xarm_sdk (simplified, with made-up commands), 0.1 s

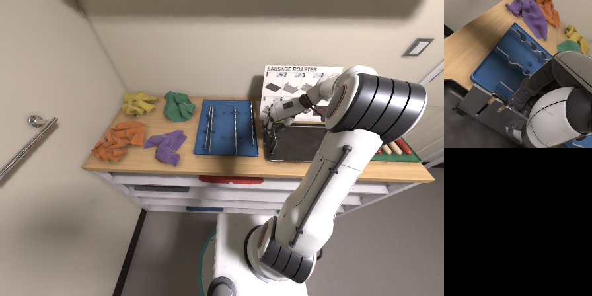R 573 -75 943, 6 6 -100, -3 100 5, 0, tips 21 56 176, 34 77 178, 8 76 178, -15 60 80, -31 60 72. Base. Head 3 53. Camera 16 159 1535, 60 3 -80, 5 -100 0
arm.set_servo_cartesian([572.8, -74.8, 943.4, 176.9, 3.3, -178.6])
arm.set_gripper_position(0)
arm.move_thumb(21.1, 56.3, 176.4)
arm.move_index(33.7, 76.6, 177.8)
arm.move_middle(8.4, 76.3, 178.1)
arm.move_ring(-14.5, 60.3, 79.6)
arm.move_little(-31.3, 59.7, 72.2)
base.move(0.0, 0.0, 0.0)
head.move(3.0, 53.1)

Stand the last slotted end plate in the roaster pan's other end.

arm.set_servo_cartesian([569.7, -75.2, 941.4, 176.9, 3.4, -178.6])
arm.move_thumb(23.1, 69.7, 172.1)
arm.move_index(32.4, 69.6, 175.1)
arm.move_middle(7.9, 68.8, 174.3)
arm.move_ring(-14.8, 60.7, 79.2)
arm.move_little(-30.4, 59.0, 72.0)
